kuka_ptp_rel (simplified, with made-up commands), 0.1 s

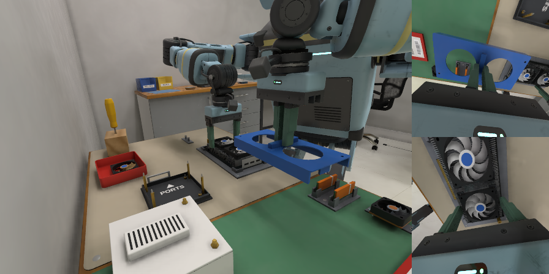R joints 130 40 -113 124 88 -73 13, 407 -157 41, 0 -1 -100, 94 -35 0, 85. L joints 118 24 -81 89 -91 98 -135, 541 93 137, 0 -1 -100, -35 -94 1, 9. Torso joints 376. Base. Camera 912 239 274, -69 -65 -32, -67 74 -6

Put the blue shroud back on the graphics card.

R: PTP_REL {A1 0.40, A2 0.12, A3 0.32, A4 0.13, A5 0.55, A6 -0.34, A7 -0.11}
L: GRIP(0.0)
